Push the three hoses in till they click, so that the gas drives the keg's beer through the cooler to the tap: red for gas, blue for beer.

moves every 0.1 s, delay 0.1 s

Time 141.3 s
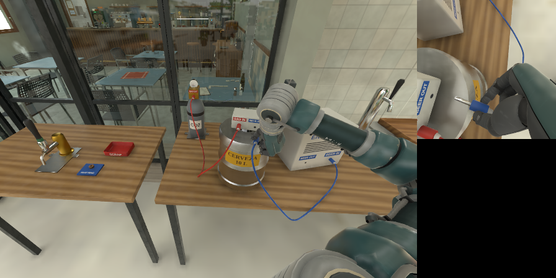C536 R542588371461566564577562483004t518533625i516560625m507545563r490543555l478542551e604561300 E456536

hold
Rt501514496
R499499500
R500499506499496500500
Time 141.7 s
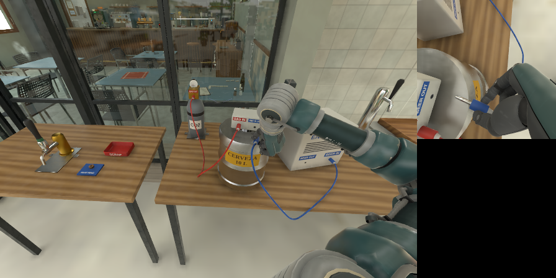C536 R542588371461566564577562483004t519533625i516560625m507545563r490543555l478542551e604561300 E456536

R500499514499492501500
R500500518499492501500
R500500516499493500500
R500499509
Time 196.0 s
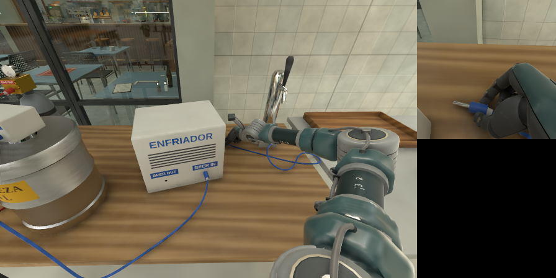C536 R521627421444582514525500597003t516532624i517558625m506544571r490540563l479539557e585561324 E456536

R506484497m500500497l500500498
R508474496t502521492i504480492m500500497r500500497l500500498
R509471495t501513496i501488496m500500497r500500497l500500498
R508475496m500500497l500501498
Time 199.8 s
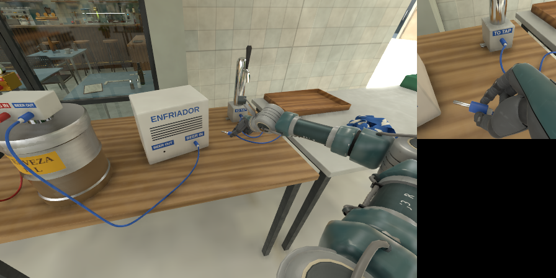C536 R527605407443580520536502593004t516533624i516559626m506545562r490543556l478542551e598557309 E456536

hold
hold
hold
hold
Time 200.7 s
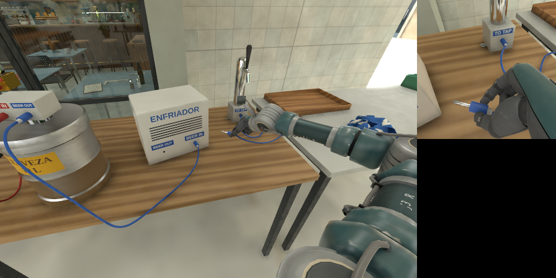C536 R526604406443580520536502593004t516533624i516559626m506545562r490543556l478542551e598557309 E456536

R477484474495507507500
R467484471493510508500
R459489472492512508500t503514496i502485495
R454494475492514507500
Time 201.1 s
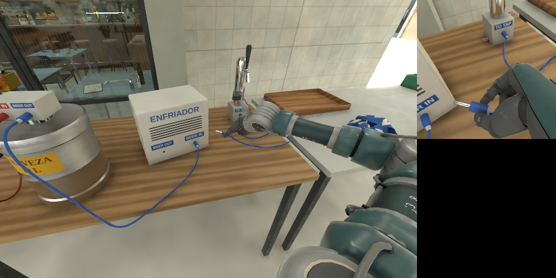C536 R516598396437575520545514588004t516533624i516559626m506545562r490543556l478542551e597557311 E456536

R452500478492516505500t503513496i502487495
R451505478492517504500t502515496i502485495
R451509478493517504500t501513496i502487495
R452512478493517503500
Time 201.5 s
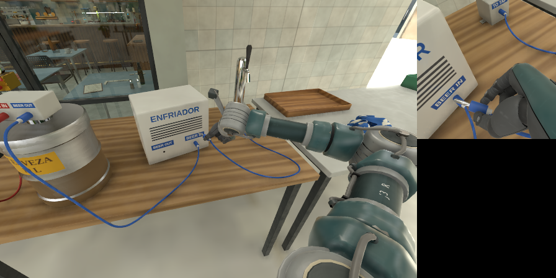C536 R496599387438574526563527573004t517533624i516559626m506545562r490543556l478542551e584559324 E456536

R455516476494517502500e454505534
R458519475495516501500e453505529
R464519476496513499500e455504524
R471520477496511498500t501513496
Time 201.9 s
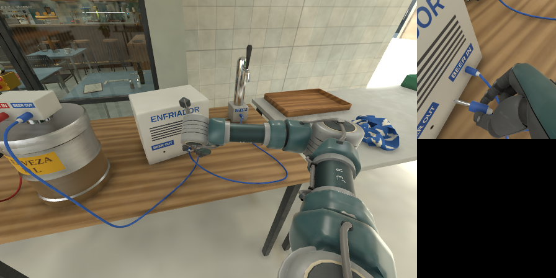C536 R480605378442574534576533557004t517533624i516559626m506545562r490543556l478542551e569561334 E456536

R477519480498509498500
R480519483498507498500
R483515493499505498500
R486511502499502498500
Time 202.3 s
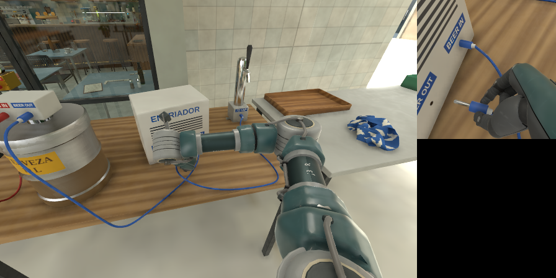C536 R470613370450577538583532545004t517533624i516559626m506545562r490543556l478542551e553563340 E456536

R493506504
R498501501500500500500
hold
hold
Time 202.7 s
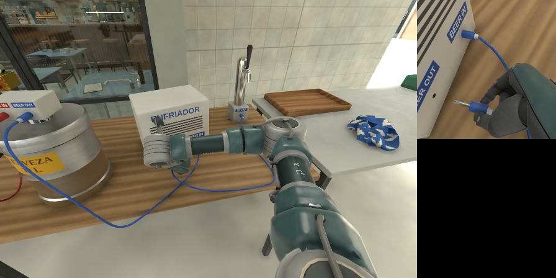C536 R467617371452579539585531543004t517533624i516559626m506545562r490543556l478542551e548565342 E456536

hold
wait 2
R500499500
hold
hold
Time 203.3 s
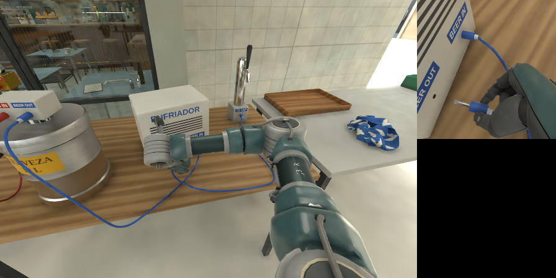C536 R467617372452579539585531543004t517533624i516559626m506545562r490543556l478542551e548565342 E456536

hold
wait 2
R497500504
R493500510501501500500
R492500512502501501500
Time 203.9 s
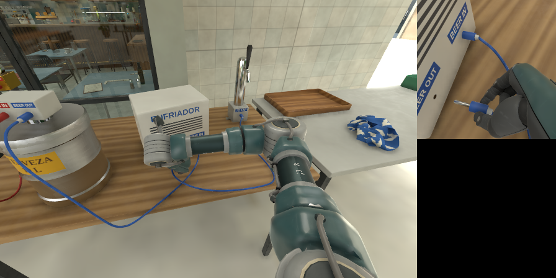C536 R466617372452579539585531543004t517533624i516559626m506545562r490543556l478542551e548565342 E456536

R493500510
R496500506
hold
hold
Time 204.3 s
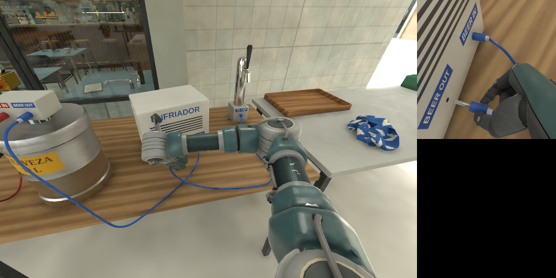C536 R463617377451577540585531542004t517533624i516559626m506545562r490543556l478542551e545565342 E456536

hold
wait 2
R498498502
R495498506
R494498507
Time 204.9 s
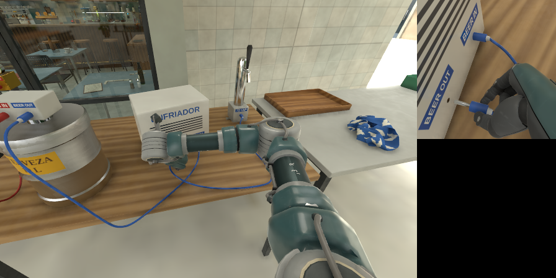C536 R463617378451577540585531542004t517533624i516559626m506545562r490543556l478542551e544565342 E456536

R496499506
R498499503
hold
hold
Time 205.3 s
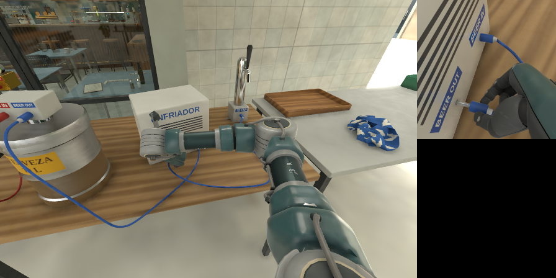C536 R461617381451577540585531542004t517533624i516559626m506545562r490543556l478542551e543565342 E456536

hold
R498498501t501516495i503483494
R496497504t501517494i503482493
R495497506
R495497506
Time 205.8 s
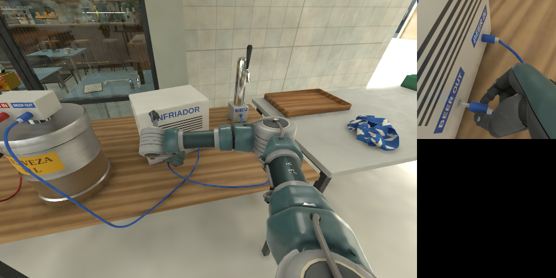C536 R460617382451578540585531542004t516533624i516559626m506545562r490543556l478542551e542565343 E456536

Rt503520492i504478491
R497498503t504524491i505475489
Rt505527489i506471487
Rt505530487i507468484
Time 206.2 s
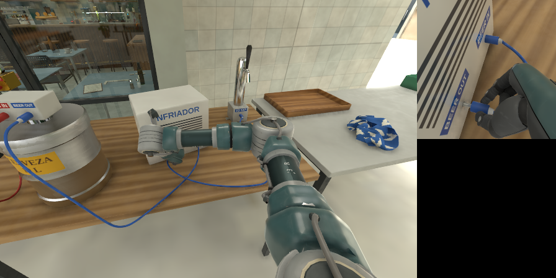C536 R460616383452578540585531542003t515534624i516559626m506545562r490543556l478542551e541565343 E456536

Rt504524490i505474488
R499499499t501508497i501491497
R500499498t500499500i500501500
Rt500498500i500501500
R501499498t500498500i500501500
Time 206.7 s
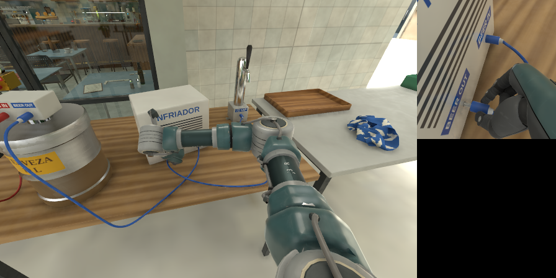C536 R460616383451578540585531542006t515533624i515561626m506545562r490543556l478542551e541565343 E456536

R503500494t500498500i500501499
R504500490t500497500i500502499
R505500488t500499500
R504500490t500499500
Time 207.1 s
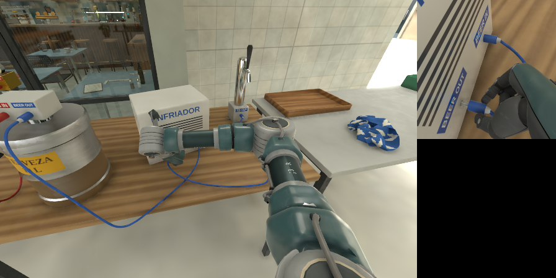C536 R461616381451577541585531542009t515530624i515564625m506545562r490543556l478542551e543565342 E456536

R503500493m500500502r500499502l500499501
Rm500499505r500498504l501498503
Rm500497506l501498505
Rm500499507r500499506l500500504
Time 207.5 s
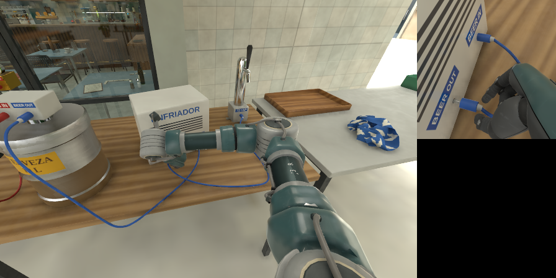C536 R462617379451577541585531542010t515530624i515564625m506544564r490542558l478541552e544565342 E456536

Rt500501500i500498500m500500508r500499507l500499506
Rt500504500i500496500
Ri500496500
Ri500496500
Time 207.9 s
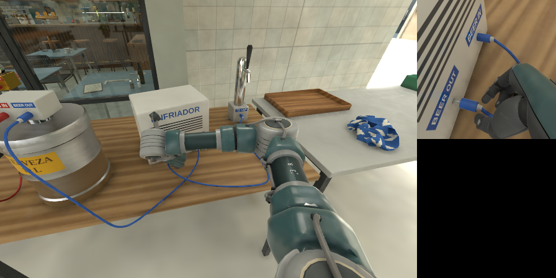C536 R462617379451577540585531542006t515532624i515562625m506543574r490540566l478539560e544565342 E456536

Rt500503500i500496500
Ri501496500
Rt500503500i501495500
Rt500503500i500498500
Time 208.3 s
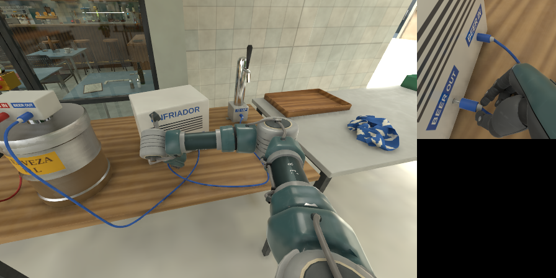C536 R462617379451577540585531542000t515535624i516558626m506543575r490540566l478539560e544565342 E456536

Rt500503501i500501500
Rt500504500
R499500499t500505500
R497499503t500506500
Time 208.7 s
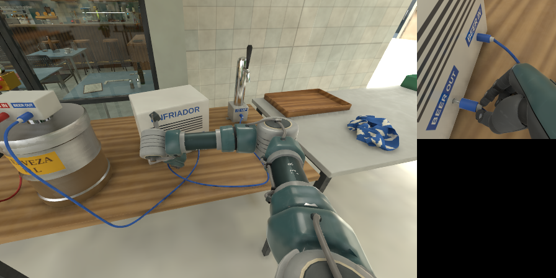C536 R462616379451577540585531542000t515538625i516559626m506543575r490540566l478539560e544565343 E456536

R495499508t501506500
R493498511t501505499i500497499
R493497511t502509496i501490497m500500498r500500499l500500499
R493498511i502489497m500500497r500500498l500501498
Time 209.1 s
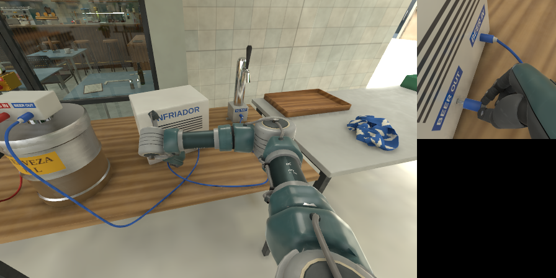C536 R460616381452578540585531542000t512540625i515561626m506543575r490540566l478539560e542566343 E456536

hold
Rm500500498r500501498l501501498
hold
hold
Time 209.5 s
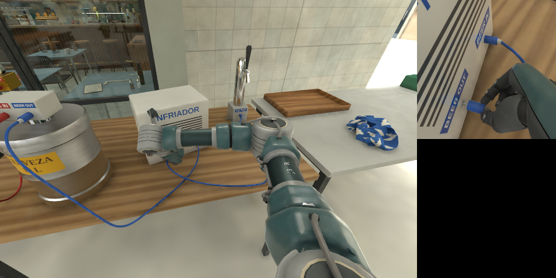C536 R459616383452578540585531542000t507540624i516561626m506544572r490540564l478540558e541565344 E456536

R494502505
R491503507
R491503507
hold
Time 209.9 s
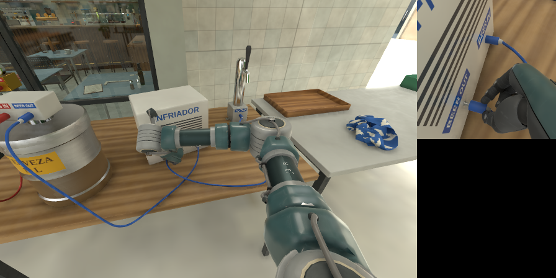C535 R458616384452578540585531542000t504540623i515561626m507544571r490541563l479540557e539566344 E456536

hold
R490505506
R487506507
R488505507
R490504507
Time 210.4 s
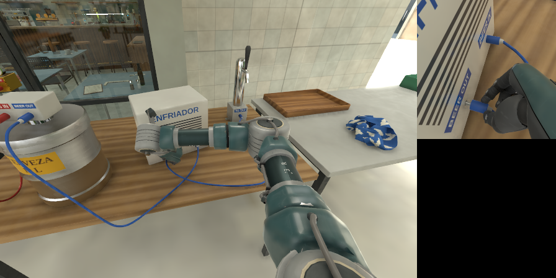C535 R457616385452578540586531542000t503542622i515563627m507544571r490541563l479540557e537566345 E456536

R492504507
R494505508
R494506508
R494507507
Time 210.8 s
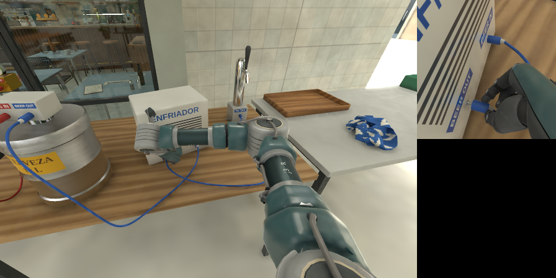C535 R458616385452578540585531542000t502542622i515563627m507544571r490541563l479540557e538566345 E456536

R493508507
R492509506
R491508506
R490508505t514509500i502485496m500500499r500500499
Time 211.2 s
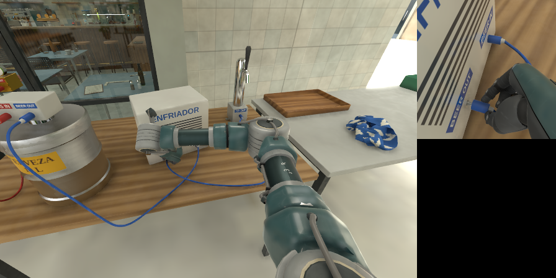C535 R457616385452578540585531542000t502542622i515563627m507544571r490541563l479540557e538566345 E456536

R490507505t514510499i502484495l500500499
R490506505t514511499i502482495m500500498
R491506506t514512498i503481494r500500499l500500499
R492506506
R493507506t515513497i504478493m500500499r500500499l500500499
Rt515509499i503483495
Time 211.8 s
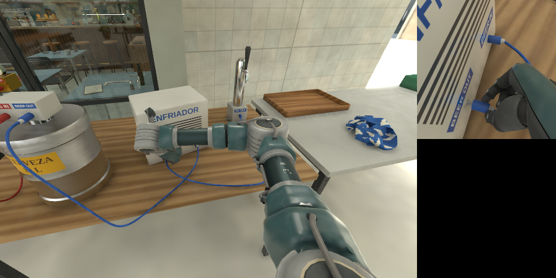C535 R457616385452578540585531542000t501542622i515564627m507544569r491541561l479540555e537566345 E456536

Rt514507500i502486496
Rt514508499i502484495m500500501
hold
Rt515510498i503482495
Rt515512498i503481495m500500499
Rt515513498i503480494
R493506506t515513497
R496503502t514506499i502485495m500500501r499500501l500500501
R499500499t513494501i500495497m500499503r500500502l500500502
R499500499t512486502i500503499m500499504r500500504
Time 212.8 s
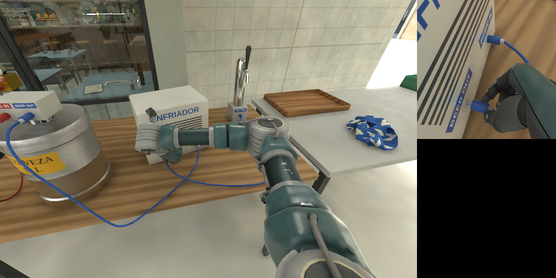C535 R458615384452578540585531542000t503541622i516563627m507544569r490541562l478540556e538566344 E456536

Rt512486502i499505499r500499503l500500502
Rt508489501m499500502r500500502
R500497497t502496500m499501502r500500501l500500501
R505493495r500500501
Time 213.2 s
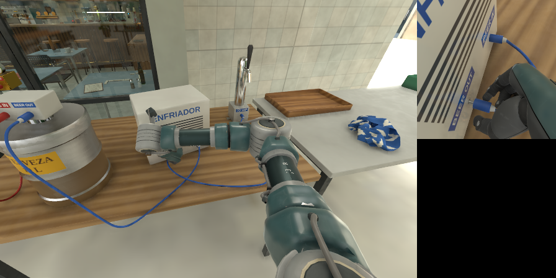C536 R458615383451578540585531542015t516526624i515568625m506543574r490540565l478540558e540565343 E456536

R508488493t499501500
R512486490i500499500l501499501
R513487488
R513490489
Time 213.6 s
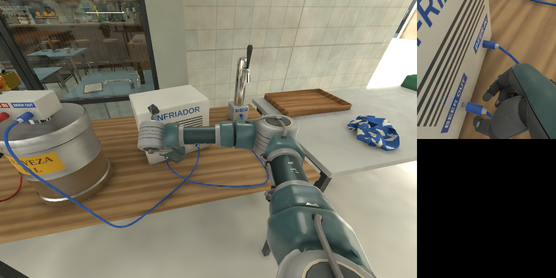C536 R463610380451577541585531543014t515527624i515568625m506544574r490540566l479539559e545564342 E456536

R510492491
R506495494
hold
hold
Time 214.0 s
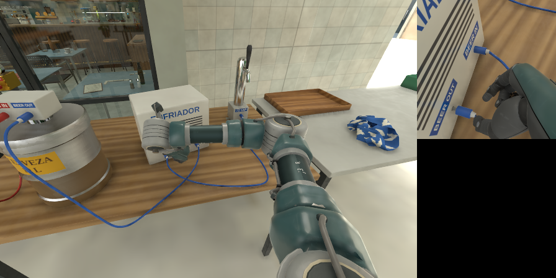C536 R466608378451577540585531543014t515527624i515568625m506544574r490540566l479539559e548563342 E456536

hold
R496505502e495499501
R492511506
R491514505
R493515502
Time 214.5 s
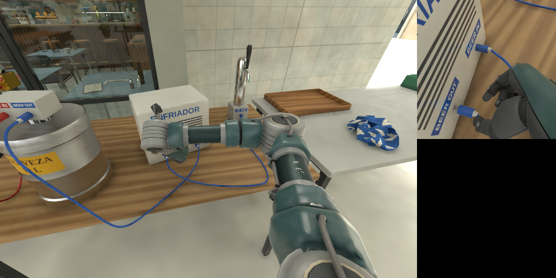C536 R464610380451577541585531542014t515527624i515568625m506544574r490540566l479539559e546563342 E456536

R495513499
R496510497
R498505497
hold
